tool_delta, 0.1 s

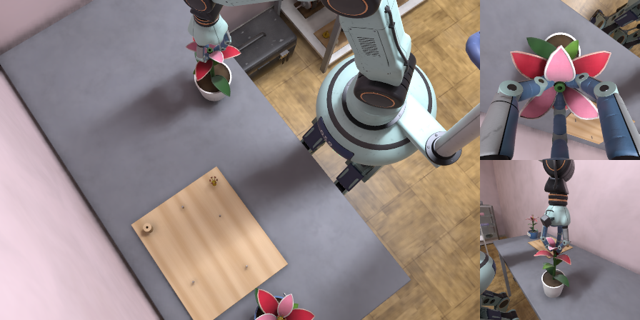R -83 1129 637, -1 100 0, 58 1 -82, 19, tips 0 -17 146, 14 8 147, -16 9 146. Base. Camera 2160, 0 96 29, 100 0 0

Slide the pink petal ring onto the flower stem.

R500501511500500500484t500505498i496496498m503498499
